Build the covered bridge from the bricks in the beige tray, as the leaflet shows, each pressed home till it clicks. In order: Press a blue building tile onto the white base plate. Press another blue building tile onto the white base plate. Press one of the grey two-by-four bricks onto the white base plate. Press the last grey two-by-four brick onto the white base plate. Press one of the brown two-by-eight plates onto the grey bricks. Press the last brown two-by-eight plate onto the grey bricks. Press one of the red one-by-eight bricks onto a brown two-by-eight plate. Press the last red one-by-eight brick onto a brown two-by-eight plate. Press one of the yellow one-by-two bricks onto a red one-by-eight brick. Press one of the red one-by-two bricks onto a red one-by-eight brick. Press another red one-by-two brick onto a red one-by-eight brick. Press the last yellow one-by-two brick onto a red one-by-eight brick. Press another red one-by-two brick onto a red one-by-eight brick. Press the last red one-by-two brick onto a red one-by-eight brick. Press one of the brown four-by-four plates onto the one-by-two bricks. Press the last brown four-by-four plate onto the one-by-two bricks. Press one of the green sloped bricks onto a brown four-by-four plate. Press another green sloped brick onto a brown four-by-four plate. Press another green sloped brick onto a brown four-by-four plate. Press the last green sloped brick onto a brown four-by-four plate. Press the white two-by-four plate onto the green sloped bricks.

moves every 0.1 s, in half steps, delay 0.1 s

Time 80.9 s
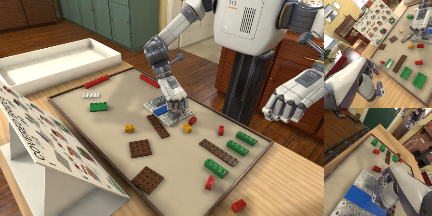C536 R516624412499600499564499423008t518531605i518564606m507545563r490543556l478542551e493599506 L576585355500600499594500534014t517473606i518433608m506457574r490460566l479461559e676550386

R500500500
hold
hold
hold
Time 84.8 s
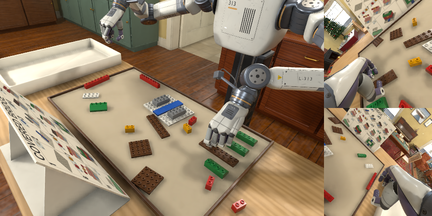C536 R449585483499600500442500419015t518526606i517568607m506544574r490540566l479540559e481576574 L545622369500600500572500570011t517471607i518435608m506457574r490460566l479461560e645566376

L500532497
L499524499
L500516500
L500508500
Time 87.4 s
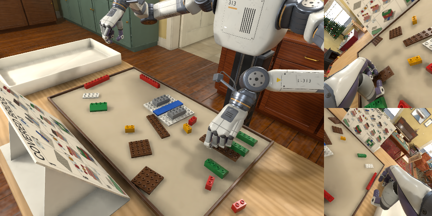C536 R449585483499600500442500419015t518526606i517568607m506544574r490540566l479540559e481576574 L544620370500600500572500569007t518469607i518438608m506456564r490459557l479460552e645565376

L444470569500506500500
L432486586500506500500m500499500r500498499l500499499e418510496
L424496595500508500500e404514501
L424498595499508499500e401514506
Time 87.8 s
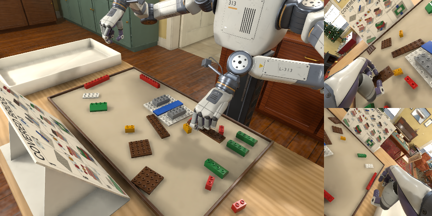C536 R449585483499600500442500419015t518526606i517568607m506544574r490540566l479540559e481576574 L532616386500600500575500566008t518469607i518438608m506455563r490457556l478459551e630566375

L424498595500508500500e394514514
L426498597500508500500
R500500500 L426498597500508500500
L427498595500508500500
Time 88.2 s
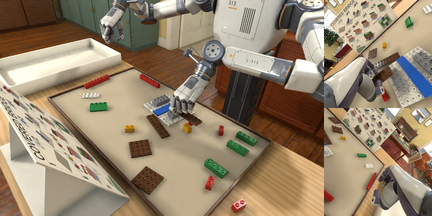C536 R449585483499600500442500419015t518526606i517568607m506544574r490540566l479540559e481576574 L517615405500600500579500562008t518469607i518438608m506455563r490457556l478459551e610569379

L432500586500508500500e408508535
L441502578500506500500e420504534
L458508554e445506528
L474516534e469512520
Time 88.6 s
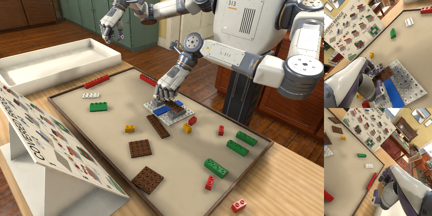C536 R449585483499600500442500419015t518526606i517568607m506544574r490540566l479540559e481576574 L505616420501600500581500558008t518469607i518438608m506455563r490457556l478459551e593571386

L489518512e490510509
L497514506501502501500
hold
hold
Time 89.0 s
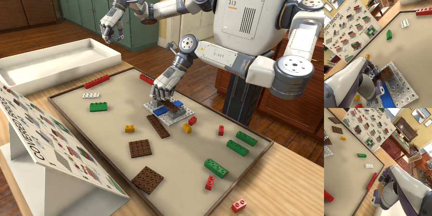C536 R449585483499600500442500419015t518526606i517568607m506544574r490540566l479540559e481576574 L504619422500600500581500558008t518469607i518438608m506455563r490457556l478459551e592572387

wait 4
L499498499
hold
hold
hold
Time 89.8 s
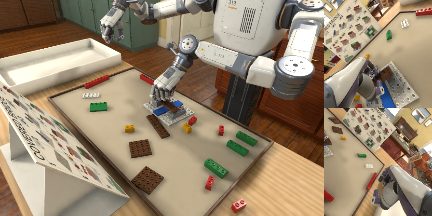C536 R449585483499600500442500419015t518526606i517568607m506544574r490540566l479540559e481576574 L504618422500600500582500558008t518469607i518438608m506455563r490457556l478459551e592572387

L501506499499500499500
L503512497500498497500t499495497l500499500
L503514497
L501510499501498499500
hold
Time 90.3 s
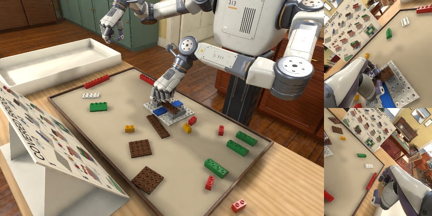C536 R449585483499600500442500419015t518526606i517568607m506544574r490540566l479540559e481576574 L504620421501600500581499559008t518469607i518438608m506455563r490457556l478458551e592573387

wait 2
Lt499496498i501505498
Lt499498499i501503499m500501502r500501502l501501502
Lm500501503r500501503
Lm500501504r500501503l501501503
Li501504498
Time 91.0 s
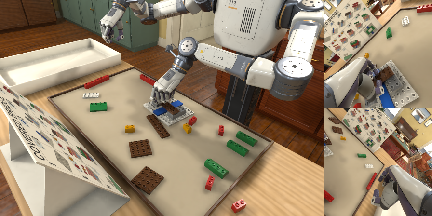C536 R449585483499600500442500419015t518526606i517568607m506544574r490540566l479540559e481576574 L504620421501600501581499559007t518469607i518438608m506456565r490458558l478459553e592573387

Lt499497498m500500501
Lt499498499i500502499
Lt499500500i500500501m500500499r500500499l500500499
Lt500503500i500498500
Lt500505501i500496500
Lt500505500i500495500
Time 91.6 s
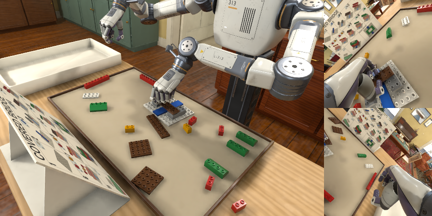C536 R449585483499600500442500419015t518526606i517568607m506544574r490540566l479540559e481576574 L504620421501600501581498559009t518471606i518437608m506456566r490458559l478459553e592573387

hold
Li499497500
Li499497500
L499496499
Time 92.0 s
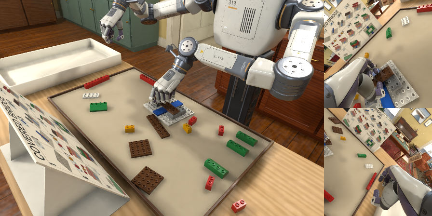C536 R449585483499600500442500419015t518526606i517568607m506544574r490540566l479540559e481576574 L504621421501600501581498559016t518475607i518432608m506456566r490458558l478459553e592573387

L500488500i500499500m500500504r500501503l500500502
L507484499505500493500i500501500m500500506r500501505
L518486500514496479500m500500506r500500504l501502503
L527490497523494471500m500500504r500499503l501502503
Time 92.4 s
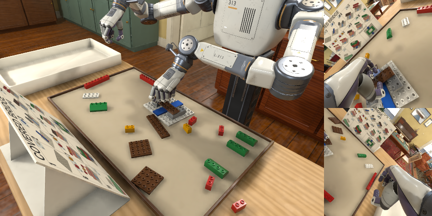C536 R449585483499600500442500419015t518526606i517568607m506544574r490540566l479540559e481576574 L505619421504600503581495559016t518475607i517431608m506456571r490459562l478459555e592572387

L531490499526494469500r500500502l500501504
L527498500520496474500r500501503
L516506499511498485500m500500501r500501501l500500502
L504520502r500501501
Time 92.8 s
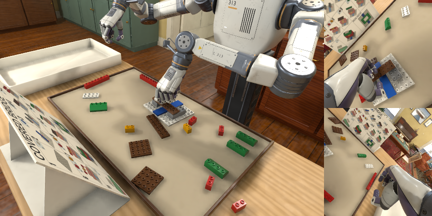C536 R449585483499600500442500419015t518526606i517568607m506544574r490540566l479540559e481576574 L511617422522596517575472559016t518475607i517432608m506456574r490459565l478461559e592571387

L500532500e501508501
L500540500
L503544500
L506548503i499496503
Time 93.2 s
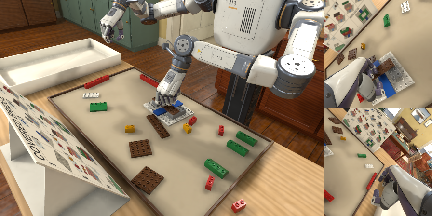C536 R450585483499600500442499419015t518526606i517568607m506544574r490540566l479540559e481576574 L510620421521596517576473559013t518475606i518436604m506456574r490460566l478461559e592572387

L508548503i498494506
L510546505i498492506
L510546505i498491507
Li497489508
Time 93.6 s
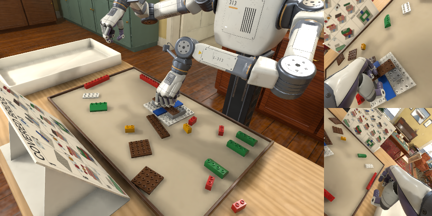C536 R450585484499600500442499419015t518526606i517568607m506544574r490540566l479540559e481576574 L510621421519597516576475560012t518475607i519439601m506456574r490460566l478461559e593573387

Li497488509
Li497486510
L507540505i497485511
L504522502i496484511
L499502499i496483511
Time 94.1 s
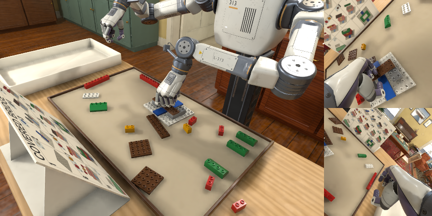C536 R450585484499600500442499419015t518526606i517568607m506544574r490540566l479540559e481576574 L510621421519597516576475560013t518475607i518437604m506456574r490460566l478461559e592572387

L496494496i496482510
L495490494
L499482496499498499500i498486504
L501474499494500505500i499491501
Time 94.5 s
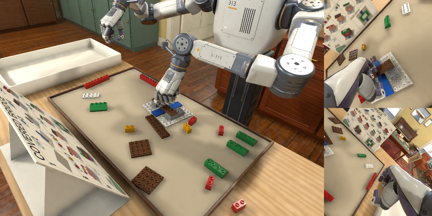C536 R449585483499600500442500419015t518526606i517568607m506544574r490540566l479540559e481576574 L510618421522596517575472560020t518475607i515422613m506456574r490460566l478461559e591571387

L501468501491500511500i500500499
L503470503492500512500i502510496
L503480503492500510500i502512495
hold
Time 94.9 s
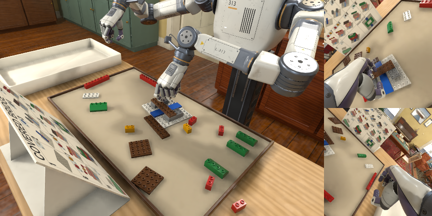C536 R449585483499600500442500419015t518526606i517568607m506544574r490540566l479540559e481576574 L510612421514598512577482561018t518475606i516428610m506456574r490460566l478461559e593569385

hold
hold
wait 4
L499502501
hold
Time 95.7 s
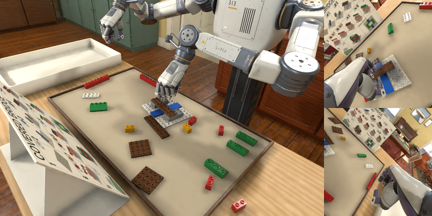C536 R449585483499600500442500419015t518526606i517568607m506544574r490540566l479540559e481576574 L510612421514598511577482561016t518475606i517431608m506456574r490460566l478461559e593569386

hold
hold
L497500481499502501500t500499500i501503500
L494500460498504504500e515488489
L488500433495508507500t499498500i500503500
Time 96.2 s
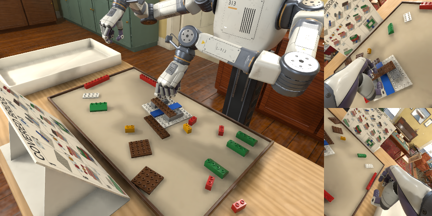C536 R449585483499600500442500419015t518526606i517568607m506544574r490540566l479540559e481576574 L509612418513599510578483560014t518474607i518434608m506456574r490460566l478461559e594568385

L484500417494512508500t500501499i500502499
L482500403492516512500t500497499i500504499m500500499r500500499l500500499
L481502398491518514500t500500499i500501500m499500500r500499500l501500500
L482510406491518514500t500497499i500503499m500500499r500499499l501500499
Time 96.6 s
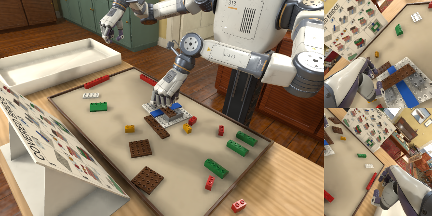C536 R449585483499600500442500419015t518526606i517568607m506544574r490540566l479540559e481576574 L506612400507600504585492553010t517472606i518437607m506456574r490460565l479461559e601567381

L486520421492516512500t500499501i500498501m500500501r500500501l500500501
L493530453495510510500
L498536480498506507500
L499528499498504504500i500499500
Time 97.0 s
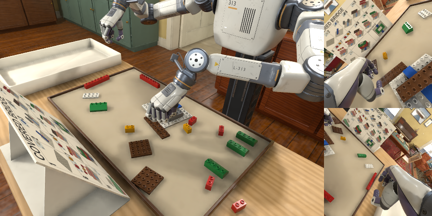C536 R449585483499600500442500419015t518526606i517568607m506544574r490540566l479540559e481576574 L503617389501600500589499546010t517471607i518435608m506456574r490460566l478461560e606570380

L500516500
hold
L500502500
hold
hold
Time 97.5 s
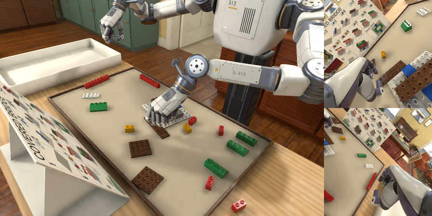C536 R449585483499600500442500419015t518526606i517568607m506544574r490540566l479540559e481576574 L503620389500600500589500545010t517471607i518435608m506456575r490460566l478461560e607571380

hold
L500514500500494500500e496500501
L500528497500490500500
L499536496500486500500
L499534496500488500500
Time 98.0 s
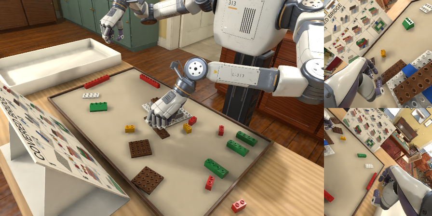C536 R449585483499600500442500419015t518526606i517568607m506544574r490540566l479540559e481576574 L503624388500600500587500550010t517471607i518435608m506456575r490460566l478461560e606572381

L499526499500490500500
L500518500
hold
L501504499500498500500
